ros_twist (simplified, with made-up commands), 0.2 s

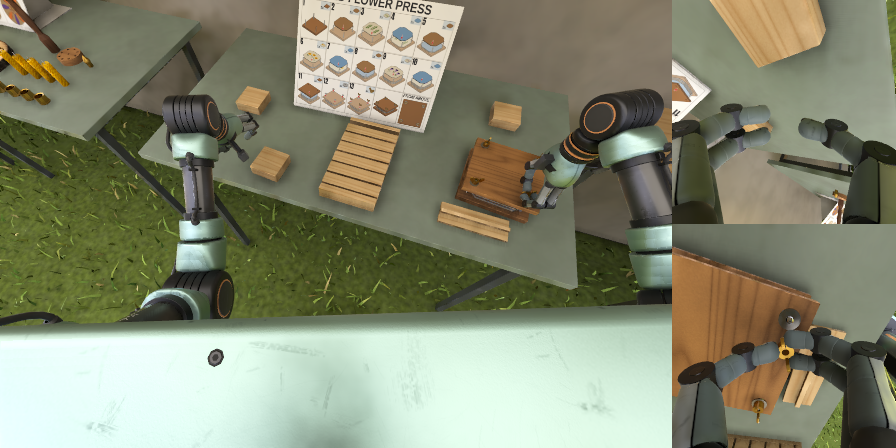R 445 -460 74, 0 0 -100, -99 10 0, 4, tips 0 -12 129, 12 8 130, -12 10 130. L 634 231 86, 58 -1 -82, -47 82 -34, 24, tips 0 22 129, 12 -20 131, -12 -20 130. Base. Camera 116 -3 613, 45 -1 -89, -3 -100 0

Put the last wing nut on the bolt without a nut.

right_twist: {linear: {x: -0.022, y: -0.061, z: -0.013}, angular: {x: 0.00, y: -0.01, z: 0.20}}
right_gripper: {position: 0.000}
right_thumb: {thumb_x: 0.000, thumb_y: 0.000, thumb_z: 0.000}
right_index: {index_x: 0.000, index_y: 0.000, index_z: 0.000}
right_middle: {middle_x: 0.000, middle_y: 0.000, middle_z: 0.000}
left_twist: {linear: {x: 0.000, y: 0.000, z: 0.000}, angular: {x: 0.00, y: 0.00, z: 0.00}}
left_gripper: {position: 0.025}
left_thumb: {thumb_x: 0.000, thumb_y: 0.000, thumb_z: 0.000}
left_index: {index_x: 0.000, index_y: 0.000, index_z: 0.000}
left_middle: {middle_x: 0.000, middle_y: 0.000, middle_z: 0.000}
cmd_vel: {linear: {x: 0.000, y: 0.000}, angular: {z: 0.00}}
